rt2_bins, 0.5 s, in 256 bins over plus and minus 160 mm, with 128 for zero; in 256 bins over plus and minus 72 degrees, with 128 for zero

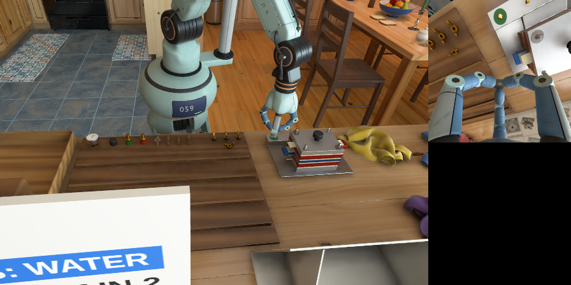R 446 145 139, -1 -1 -100, 94 35 -1, 15, tips 0 -16 132, 13 7 132, -14 8 132. Base. Camera 1040 -329 681, -70 32 -63, 38 92 5

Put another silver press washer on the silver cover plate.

0 173 182 132 128 129 117 254 128 128 128 128 128 128 128 128 128 128 128 128
